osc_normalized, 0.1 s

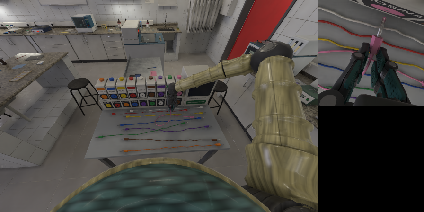R 736 -149 69, 5 0 -100, 0 -100 0, 16. Camera 129 -6 777, 67 -5 -74, -7 -100 0

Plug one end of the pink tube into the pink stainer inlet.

[0.036, 0.001, 0.003, 0.000, 0.000, 0.000, 1.00]
